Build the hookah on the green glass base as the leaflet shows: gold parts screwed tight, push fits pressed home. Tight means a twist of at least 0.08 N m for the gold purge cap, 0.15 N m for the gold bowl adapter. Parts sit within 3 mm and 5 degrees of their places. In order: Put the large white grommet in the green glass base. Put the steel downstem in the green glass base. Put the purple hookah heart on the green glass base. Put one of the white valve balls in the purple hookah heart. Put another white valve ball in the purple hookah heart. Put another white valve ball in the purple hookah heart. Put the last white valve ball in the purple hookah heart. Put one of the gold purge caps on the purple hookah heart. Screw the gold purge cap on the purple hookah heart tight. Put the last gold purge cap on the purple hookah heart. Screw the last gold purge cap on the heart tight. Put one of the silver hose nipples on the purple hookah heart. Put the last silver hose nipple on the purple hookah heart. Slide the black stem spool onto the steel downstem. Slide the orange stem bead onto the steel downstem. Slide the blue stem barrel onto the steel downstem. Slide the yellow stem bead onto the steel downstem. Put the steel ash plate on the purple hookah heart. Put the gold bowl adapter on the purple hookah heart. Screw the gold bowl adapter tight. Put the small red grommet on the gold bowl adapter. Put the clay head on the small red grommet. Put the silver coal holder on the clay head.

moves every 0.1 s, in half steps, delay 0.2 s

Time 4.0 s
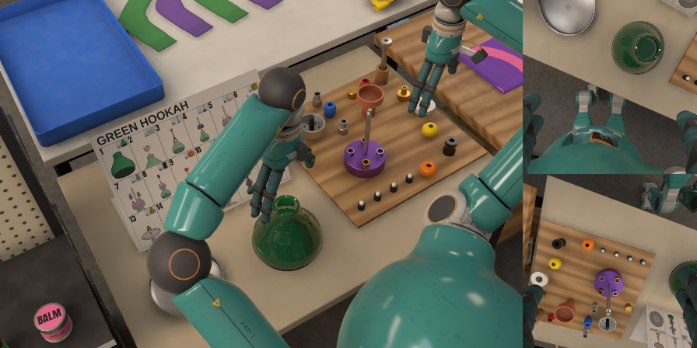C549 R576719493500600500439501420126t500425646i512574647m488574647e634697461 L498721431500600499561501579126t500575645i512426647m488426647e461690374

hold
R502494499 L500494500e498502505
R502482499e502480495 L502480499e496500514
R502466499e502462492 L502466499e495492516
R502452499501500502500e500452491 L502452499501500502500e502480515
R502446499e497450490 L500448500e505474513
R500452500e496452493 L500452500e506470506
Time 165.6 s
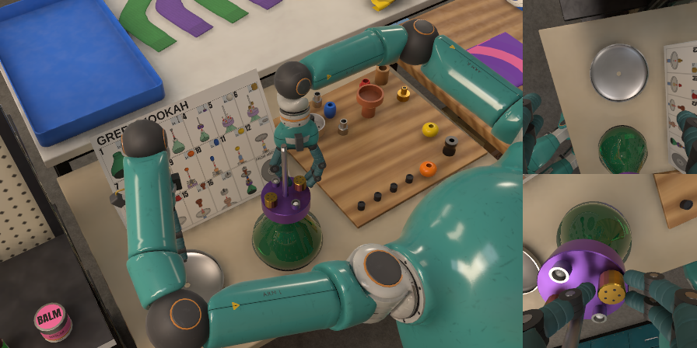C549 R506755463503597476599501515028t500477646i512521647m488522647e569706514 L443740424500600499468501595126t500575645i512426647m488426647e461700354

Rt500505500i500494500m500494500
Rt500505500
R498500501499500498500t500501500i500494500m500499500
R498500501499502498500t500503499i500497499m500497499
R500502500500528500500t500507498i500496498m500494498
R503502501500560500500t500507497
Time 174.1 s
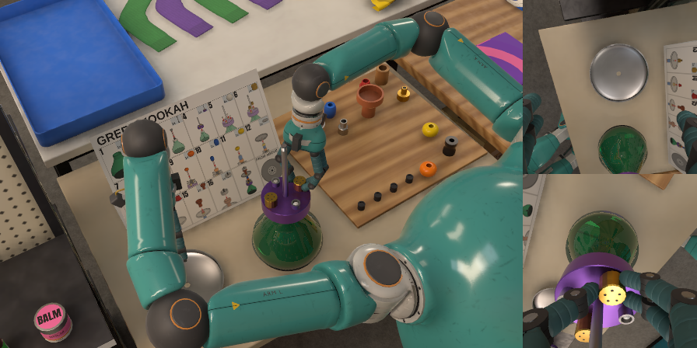C549 R506755463485597482577500436019t500482645i512517646m488519647e575702519 L443740424500600499468501595126t500575645i512426647m488426647e461700354

R504500495497612499500t500508497i500495498m500494498e503450480
R503500496499598498500
R502500495500580500500
R501500497500550500500
R500500500500520500500
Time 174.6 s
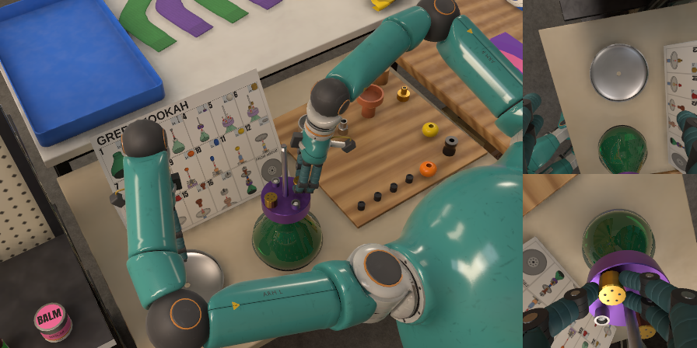C549 R507755463476597500495499400019t500482645i512517646m488519646e576691514 L443740424500600499468501595126t500575645i512426647m488426647e461700354

Rt500507498i500497500m500496499
Rt500506498i500498500m500497499
Rt500505498
R499498498t500502499i500499499m500498499
R499498498500498500500t500499500i500500499m500500499
R498498501500474500500t500498500i500502500m500502500
R499500503500444500500t500497500i500503500m500503500
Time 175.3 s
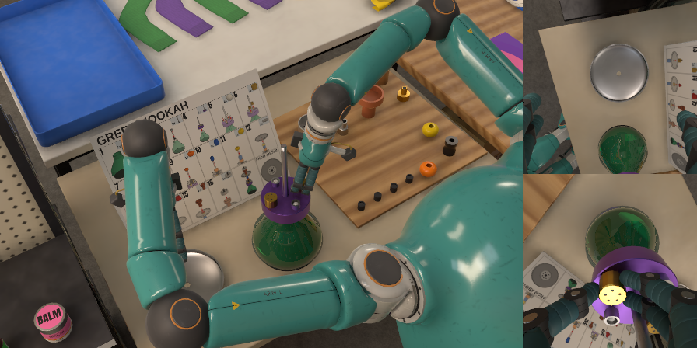C549 R507755463477597502487499401021t500481645i512518646m488519646e575690513 L443740424500600499468501595126t500575645i512426647m488426647e461700354

R498502505500416500500
R496502505500398500500m500501500
R496500505500392500500t500499500
R497500502500390500500t500499500i500501500
R496500500500388500500
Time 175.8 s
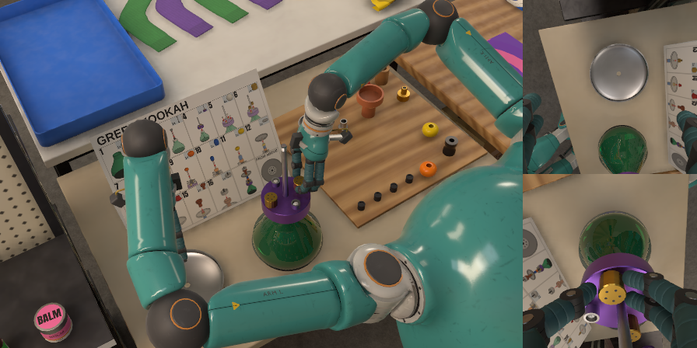C549 R507755463480597487552499415026t500478645i512520646m488522646e577700519 L443740424500600499468501595126t500575645i512426647m488426647e461700354

R493500499500386500500t500499500
R495502498500394500500
R497502499500414500500
R497500499500444500500
hold
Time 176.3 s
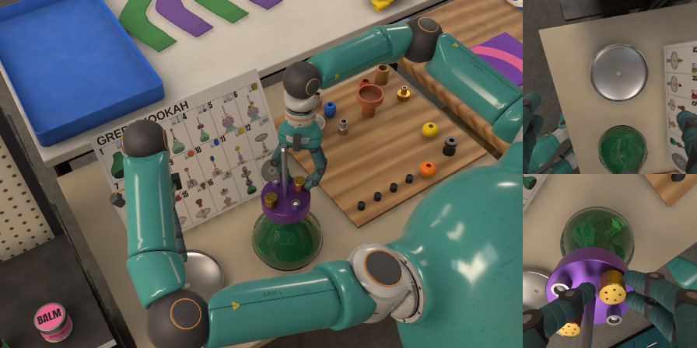C549 R506755463500597475600499498028t500477645i512521646m488522646e569709515 L443740424500600499468501595126t500575645i512426647m488426647e461700354

R500500500
R500500500501500502500
R500500500t500501500
Rt500505500i500496500m500496500
R500498500
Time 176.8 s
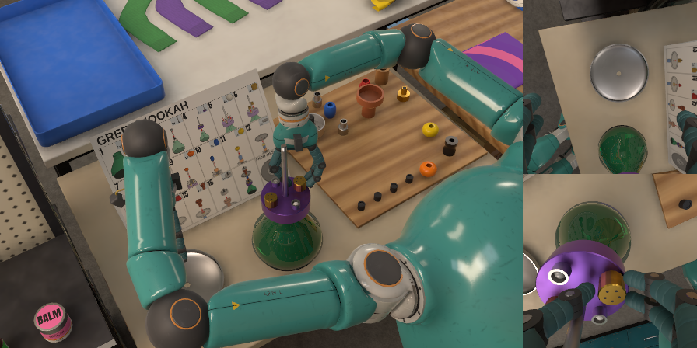C549 R506755463504597476599500515028t500477645i512521646m488522646e568709514 L443740424500600499468501595126t500575645i512426647m488426647e461700354

R500498500500498500500t500505500m500496500
Rt500501500i500496501m500501500
R502500499501518502500e511492508
R503500501501550502500t500503499i500500499m500498500
R504500500500580500500t500507498i500498499m500495499
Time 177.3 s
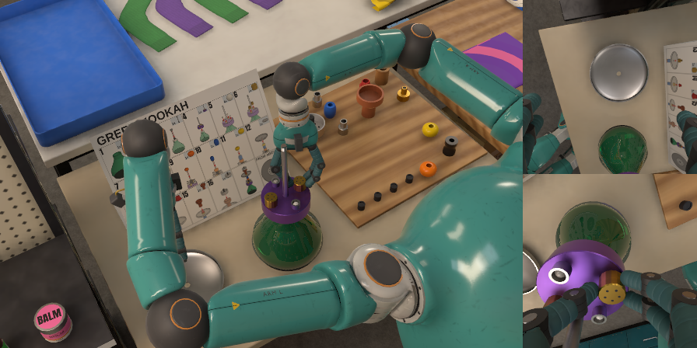C549 R506755463504597476599500514022t500481646i512518647m488520647e569708515 L443740424500600499468501595126t500575645i512426647m488426647e461700354

R504500500500600500500
R506500499500608500500t500507498i500497499m500495499
R505500497498610501500i500496498m500494498
R504500495498610501500t500508497i500495498e515454494
R504500495498612501500t500509497m500493498
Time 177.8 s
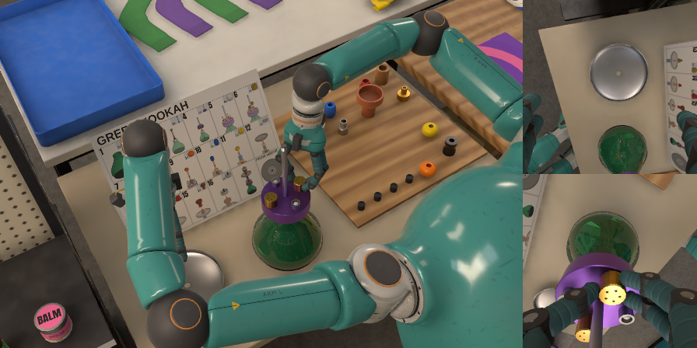C549 R507755463483597483571500429019t500482646i512517646m488519647e576701519 L443740424500600499468501595126t500575645i512426647m488426647e461700354

R503500496500608500500m500494498
R500500496500590500500
R501500497498564501500
R499500498498532501500
Rt500507497i500497499m500495498
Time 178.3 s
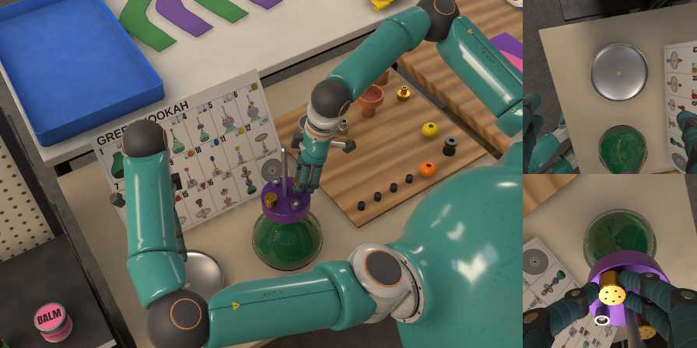C549 R507755463476597502492500400018t500483646i512517646m488519646e576691513 L443740424500600499468501595126t500575645i512426647m488426647e461700354

Rt500506498m500495499
Rt500507497
Rt500504498i500498499m500497499
R500498500t500501500i500499500m500499500
R498498501500490500500t500499500i500501500m500501500
R498500501500460500500t500498500i500503500m500503500
R497500504500430500500t500497500i500503500m500503500
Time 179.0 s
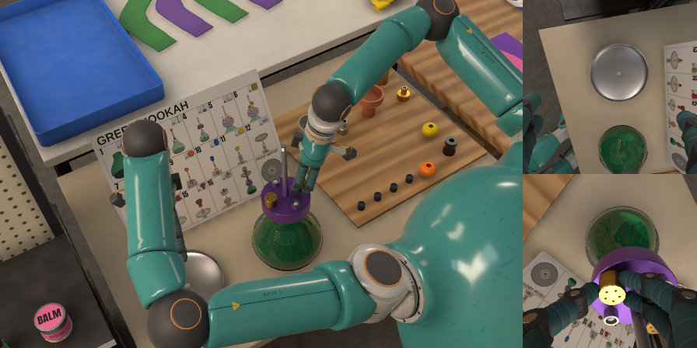C549 R507755463476597501495499400021t500481646i512518646m488520647e575691513 L443740424500600499468501595126t500575645i512426647m488426647e461700354

R497500504499406498500
R496502505502394499500m500500499e502540520
R495502503500390500500t500498500i500501500m500499500
R497500502500390500500
R496500500500388500500i500501500
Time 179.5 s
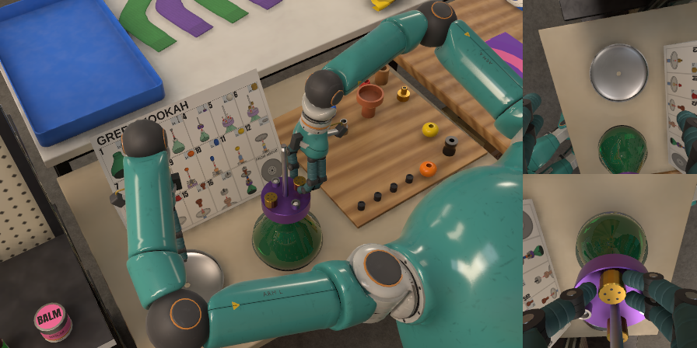C549 R506755463483597483569500427026t500478646i512520646m488522646e576700518 L443740424500600499468501595126t500575645i512426647m488426647e461700354

R494500501500390500500
R495500498500404500500i500501501
R496502497500426500500m500501500
R499500498501458502500
R500500500501486502500
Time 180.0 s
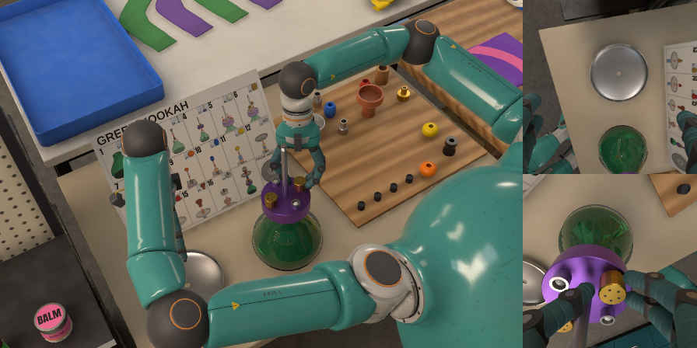C549 R506755463503597476599500513028t500477646i512522647m488522647e568708515 L443740424500600499468501595126t500575645i512426647m488426647e461700354

hold
hold
Rt500505500i500495500m500495500
Rt500506500i500494500
Rt500506500i500494500m500495500
R501500502501506497500t500506500i500497500m500499500
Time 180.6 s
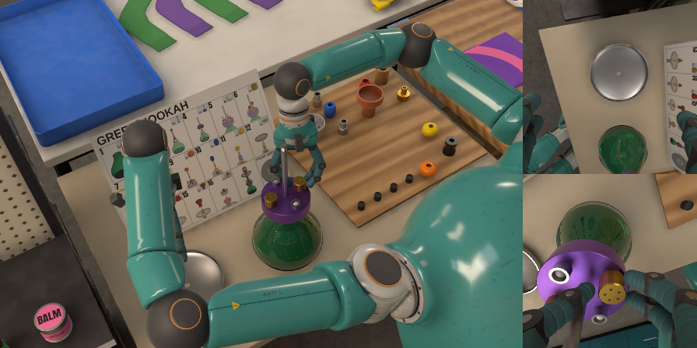C549 R506755463503597476599500516022t500480646i512519647m488520647e568709514 L443740424500600499468501595126t500575645i512426647m488426647e461700354

R501500502499532498500t500503499i500497499m500497499
R503502501500562500500t500507497i500495498m500494498
R505502502500588500500t500509496i500492497m500491497e533476523
R505500502500604500500m500492497
R506500499500610500500
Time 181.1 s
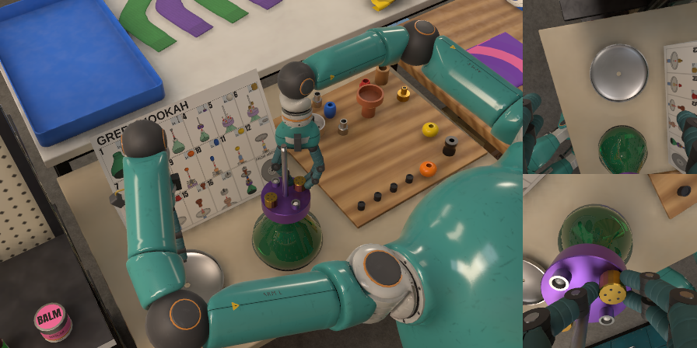C549 R506755463496597476599500484019t500482646i512517647m488519647e572706517 L443740424500600499468501595126t500575645i512426647m488426647e461700354

R506500499500612500500
R505500497500612500500
R505500497498612501500
R503500498498600501500
R503500496500582500500e492462473
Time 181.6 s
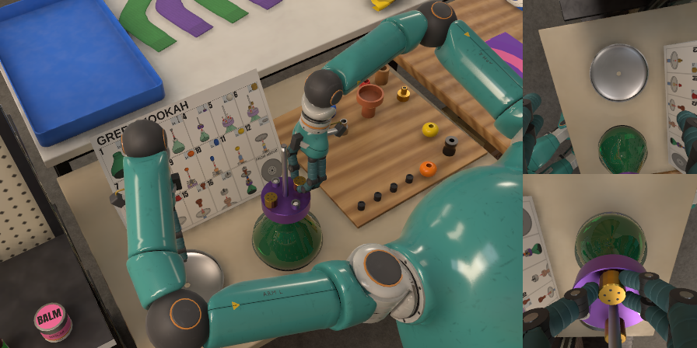C549 R507755463478597491538500407019t500482646i512517647m488518646e577695517 L443740424500600499468501595126t500575645i512426647m488426647e461700354

R502500499500552500500
R500500500500522500500
hold
hold
R500498500t500508497i500494498m500494498
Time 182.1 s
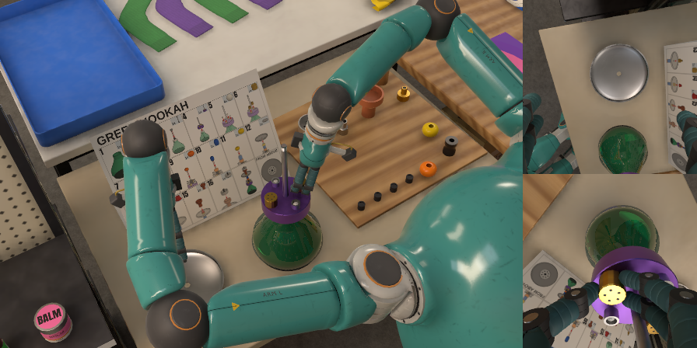C549 R507755463476597502487499401019t500482646i512517647m488518646e575690513 L443740424500600499468501595126t500575645i512426647m488426647e461700354

R501498502500494500500t500503499i500497499m500497499
R499498503500468500500t500499500i500501500m500501500
R499500503500438500500t500498500i500502500m500502500
R497500504499412498500t500497500i500503500m500503500
R496500505499398498500t500497500i500503500m500504500
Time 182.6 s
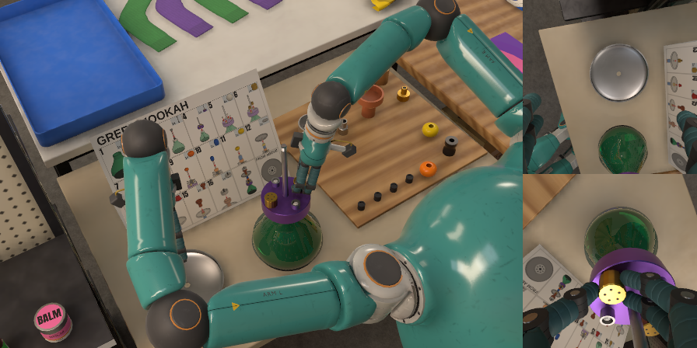C549 R507755463477597495519499402023t500480646i512519647m488520647e577693515 L443740424500600499468501595126t500575645i512426647m488426647e461700354

R496502505500390500500t500497500
R495500503500388500500i500502500m500501500
R493500499500390500500m500499500
R493500499500388500500
R495502498500400500500
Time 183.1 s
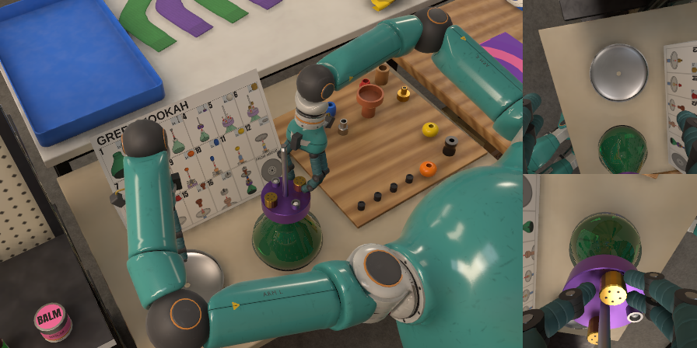C549 R506755464492597477593499464029t500477646i512522647m488523647e574705518 L443740424500600499468501595126t500575645i512426647m488426647e461700354

R496500497500418500500
R499500498501448502500
R500500500501478502500
hold
hold
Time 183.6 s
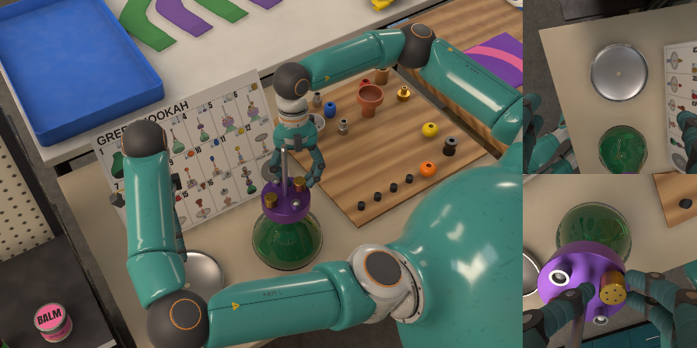C549 R506755463504597476599500516028t500477646i512522647m488522647e568709514 L443740424500600499468501595126t500575645i512426647m488426647e461700354

Rt500502500i500497500m500498500
Rt500506500i500494500m500495500
R502500499m500495500
Rt500506500i500494500m500499500
Rt500502499i500498499m500499499
R501500497498504501500t500508497i500494498m500494498
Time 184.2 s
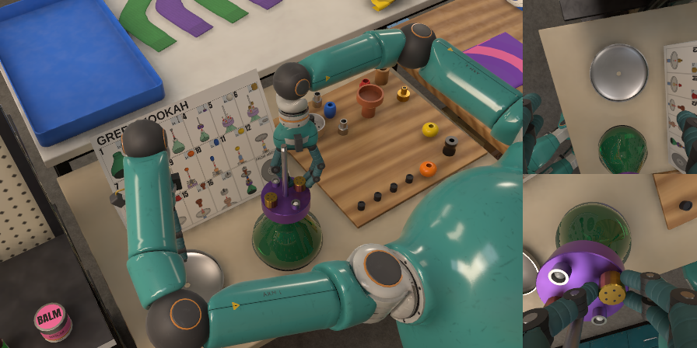C549 R506755463504597476599500515020t500481646i512517648m488520647e568709514 L443740424500600499468501595126t500575645i512426647m488426647e461700354

R502500499498528501500t500514494i500490496m500489496
R503500501500558500500t500513495m500490497
R504500500500584500500t500513495i500489496m500490497
R506500499500600500500
R506500499500608500500
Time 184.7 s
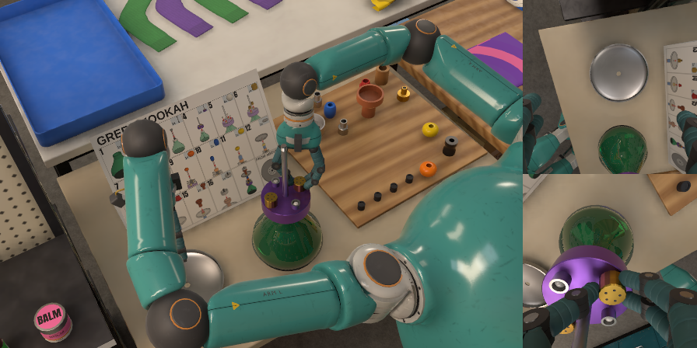C549 R506755463492597477595500467018t500483645i512517647m488518646e572707517 L443740424500600499468501595126t500575645i512426647m488426647e461700354

R505500497498608501500t500515494i500488496m500489497
R504500495498610501500t500517493i500487495m500488496
R504500495497608499500t500517492
R503500496499592498500
R503500496500570500500i500488496
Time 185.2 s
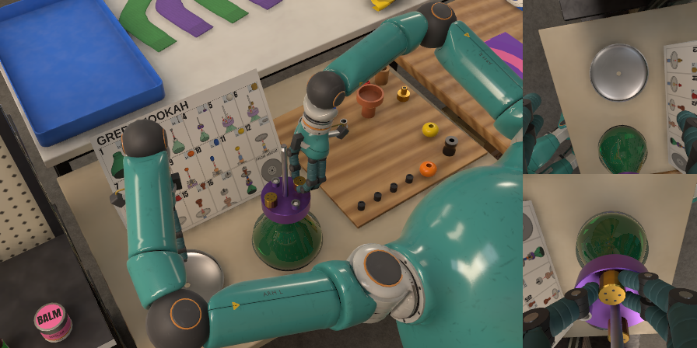C549 R507756463477597493525499403017t500483645i512515646m488518646e577697518 L443740424500600499468501595126t500575645i512426647m488426647e461700354

R499500498500540500500
Ri500491497m500485495
R496498500500504500500
hold
hold
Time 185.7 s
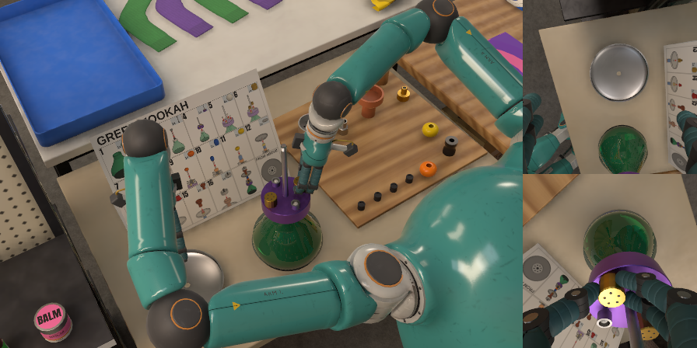C549 R508756463476597499501499400017t500483645i512513646m488519646e576693515 L443740424500600499468501595126t500575645i512426647m488426647e461700354

R494500501t500513495i500494498m500489497
Rt500504498i500498499m500496499
Rt500499500i500501500m500501500
Rt500498500i500502500m500502500
Rt500497500i500504500m500503500
Rt500497500i500504500m500503500
Rm500501500
R498494501t500496500i500508501m500503500
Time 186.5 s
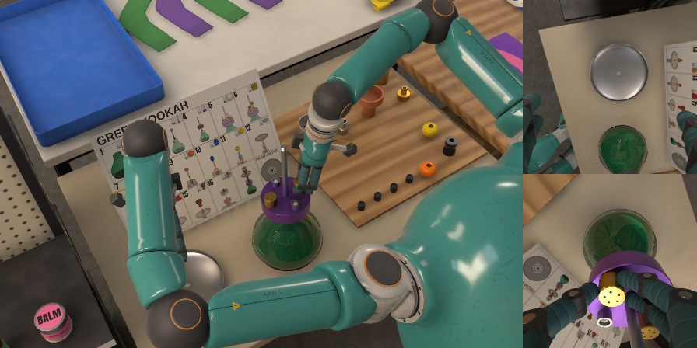C549 R507756463476597499500499400024t500479645i512517646m488523647e576693515 L443740424500600499468501595126t500575645i512426647m488426647e461700354

R505472502t500496500i500508501m500502500e511480499
R514454504
R517452509500498500500t500498500i500503500
R519464522500492500500
R526486550500482500500
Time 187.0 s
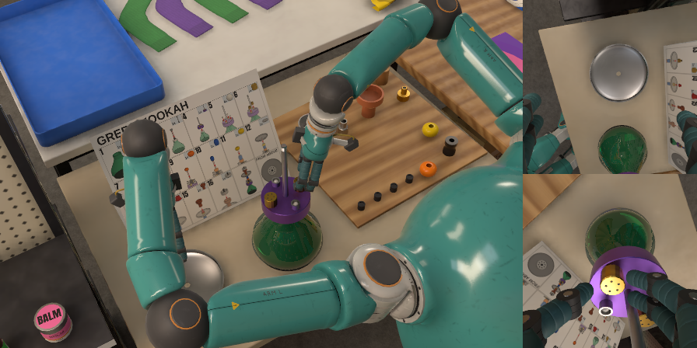C549 R509748464476597499501499400034t500475645i512525647m488525647e579689515 L443740424500600499468501595126t500575645i512426647m488426647e461700354

R532506574500474500500
R534524591499470498500
R534534598499466498500
R532542594502466499500
R530546595502466499500
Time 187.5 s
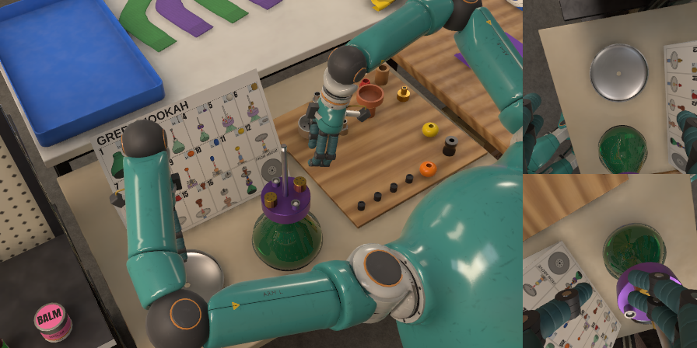C549 R517749481477597494521499402034t500474645i512526646m488525647e595696527 L443740424500600499468501595126t500575645i512426647m488426647e461700354

R529550594502466499500
R528552592502466499500e551534522
R527554590502466499500
R527554590502466499500
R526556591502468499500
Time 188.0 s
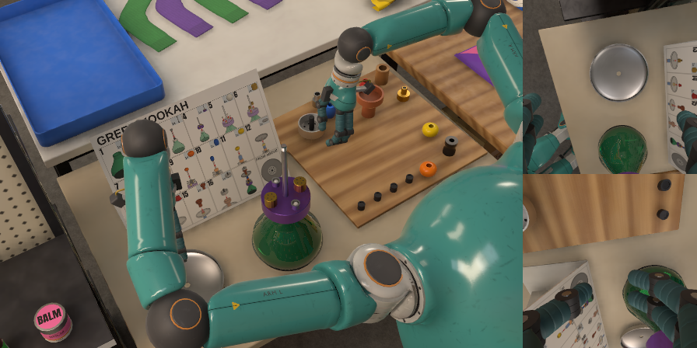C549 R526764508480597487554500416034t500474645i512526646m488525647e610708535 L443740424500600499468501595126t500575645i512426647m488426647e461700354

R525556589503468498500
R525558587503466498500
R525558587502466499500
R523556586502468499500
R520550576503472498500
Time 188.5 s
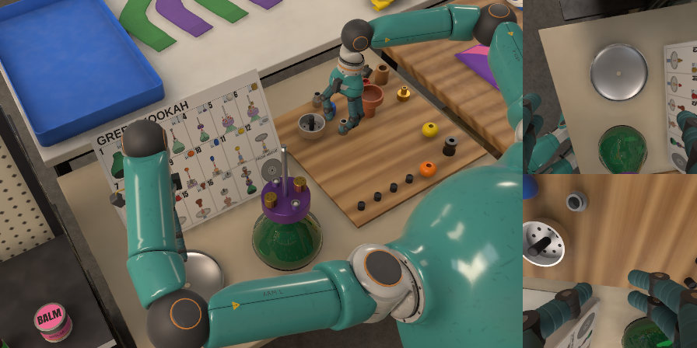C549 R533779533486598483577500436034t500474645i512526646m488525647e616718537 L443740424500600499468501595126t500575645i512426647m488426647e461700354

R516538553503478498500
R510524534503486501500
hold
hold
R500500500
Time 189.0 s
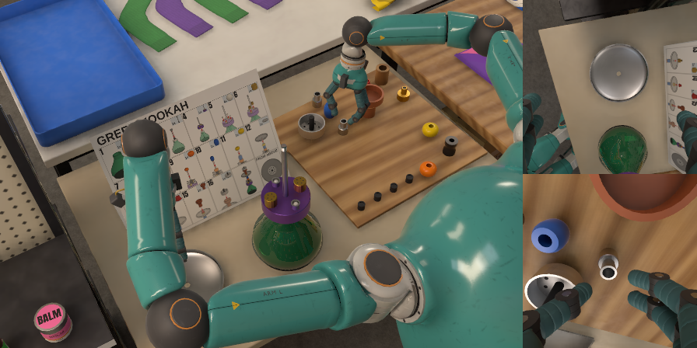C549 R537788546489598483587501450034t500474645i512526646m488525647e616723538 L443740424500600499468501595126t500575645i512426647m488426647e461700354

hold
R500504500
R500518500
R500532500499500498500
R501538502
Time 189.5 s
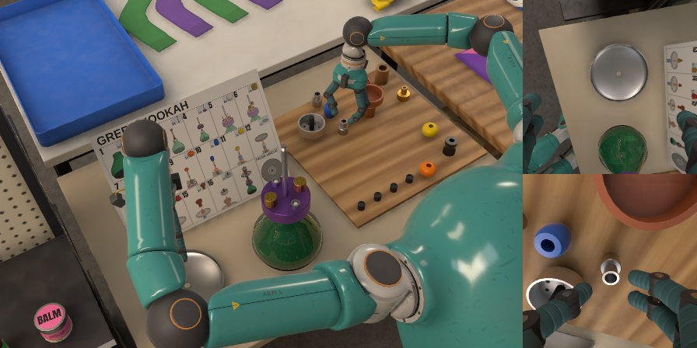C549 R537791546489598483587501450034t500474645i512526646m488525647e616723538 L443740424500600499468501595126t500575645i512426647m488426647e461700354

R500536500
R500532500
R500526500
hold
R500504500
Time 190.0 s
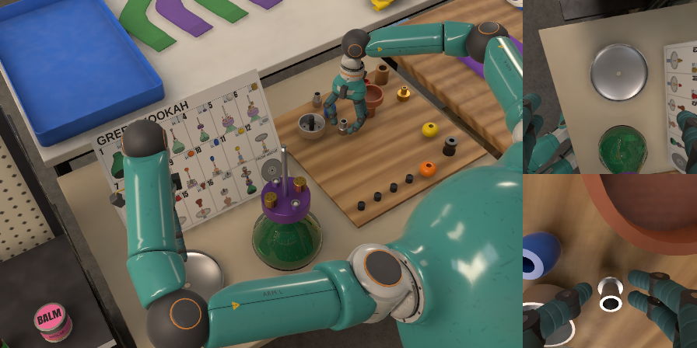C549 R537799546490598482587500450034t500474645i512526646m488525647e615728538 L443740424500600499468501595126t500575645i512426647m488426647e461700354

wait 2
Rt500505500i500495500m500494500
hold
Rt500505500m500494500
Rt500505500i500495500m500494500
Rt500505500i500495500m500494500
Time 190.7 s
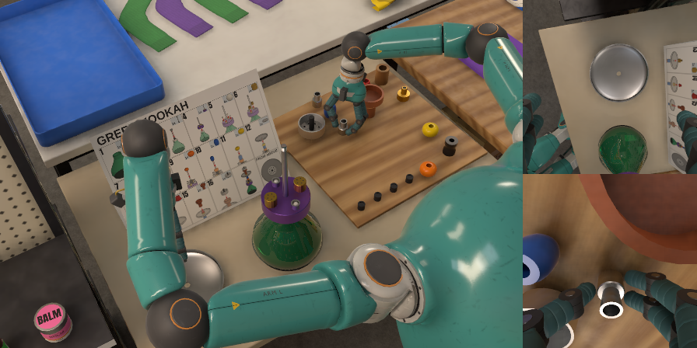C549 R537799546490598483587500450025t500479645i512521646m488520647e615728538 L443740424500600499468501595126t500575645i512426647m488426647e461700354

Rt500501500m500497500
Rt500499500i500495500m500499499
Rt500503499i500499500m500496499
Rt500510496i500496498m500492497
Rt500514495i500494497m500490497
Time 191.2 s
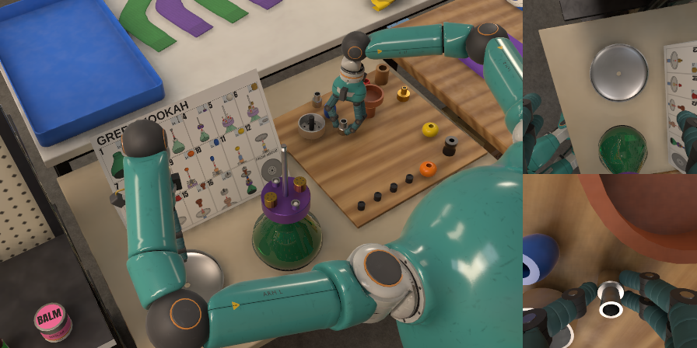C549 R537799546490598483587500450021t500479646i512517647m488517647e615728538 L443740424500600499468501595126t500575645i512426647m488426647e461700354

R500494500e500490500
R500474500i500493498
R497454495500498500500t500510497m500490497
R488442479500490500500
R479436459500482500500m500489496
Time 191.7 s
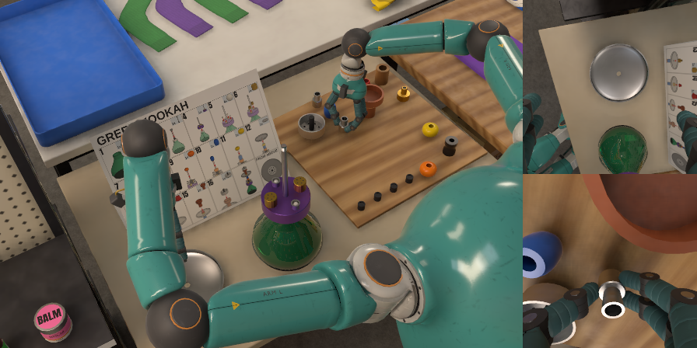C549 R537794545490598483587500450018t500482645i512517646m488517647e615725538 L443740424500600499468501595126t500575645i512426647m488426647e461700354

R470434441500476500500
R463432429500470500500
R461434426500468500500
R458438425500468500500
R457440423500470500500
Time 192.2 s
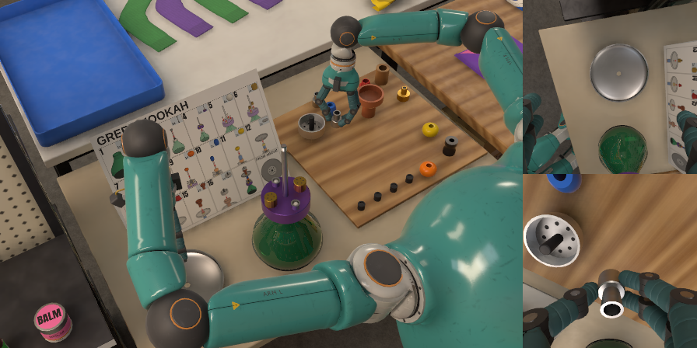C549 R528775528494598481597501475018t500482646i512517646m488517647e607717536 L443740424500600499468501595126t500575645i512426647m488426647e461700354

R456444421499470498500e442468478
R456446421499468498500
R453446419500468500500
R452450417498470501500
R452454417498470501500
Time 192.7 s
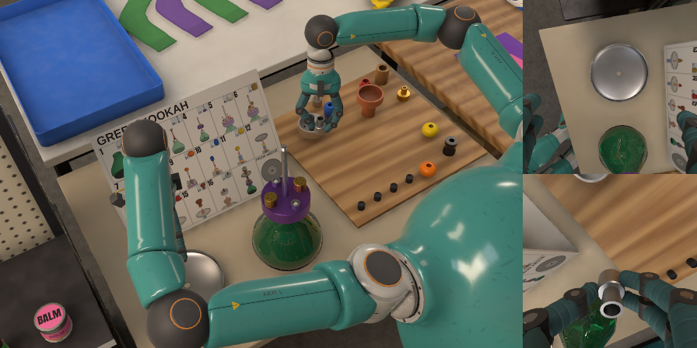C549 R515759506501598480600500504018t500482646i512517646m488517647e591710530 L443740424500600499468501595126t500575645i512426647m488426647e461700354

R451460415500468500500
R449464412500468500500
R448470410500468500500
R449478409500468500500
R451486413501472502500
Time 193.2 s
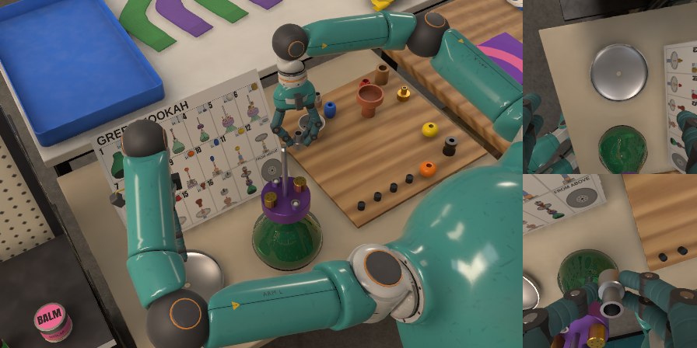C549 R503750485506598481595500531018t500482646i512517646m488517647e571705516 L443740424500600499468501595126t500575645i512426647m488426647e461700354

R456492421499474503500
R467498441498480501500
R480502463500488500500
R491500484
hold
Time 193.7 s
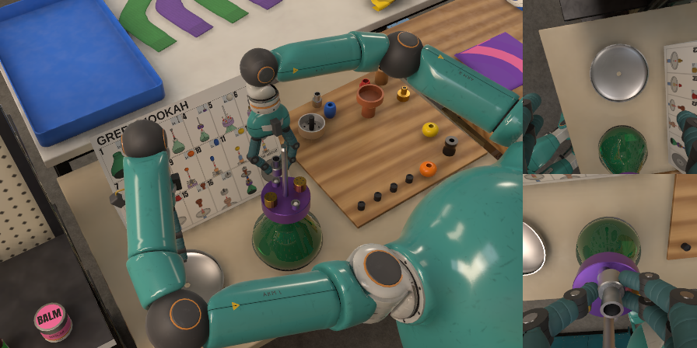C549 R493748467510598482587500550018t500482646i512517646m488517647e557704500 L443740424500600499468501595126t500575645i512426647m488426647e461700354

Rt500511496m500491497
hold
R502504499
R503510496503500501500
R504516495
